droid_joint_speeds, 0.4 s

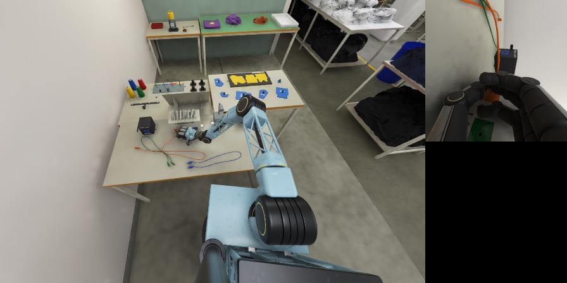R joints -5 89 31 85 -73 -46 -4, 676 571 64, 19 96 -22, 5 21 98, 2, tips 0 -26 180, 30 -18 147, 0 0 168, -30 -22 139. Torso joints 706. Base. Camera 9 210 1043, 53 5 -85, 9 -100 0

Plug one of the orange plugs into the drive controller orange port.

[-0.01, 0.01, -0.01, -0.06, -0.04, 0.01, 0.06, 1.00, 0.000, 0.000, 0.000, 0.000, 0.000, 0.000, 0.000, 0.000, 0.000, 0.000, 0.000, 0.000, 0.000, 0.000, 0.000, 0.000]
